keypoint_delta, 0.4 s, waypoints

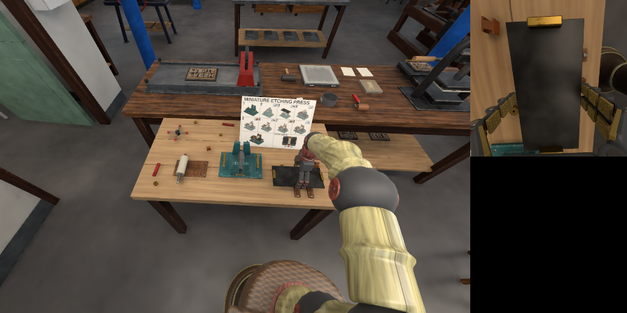R 329 838 491, 1 100 -1, -6 -1 -100, 123. Base. Head 13 53. Camera 899, 0 80 60, 100 0 0

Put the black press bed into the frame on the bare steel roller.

R378409563498500491499500510 B500500500
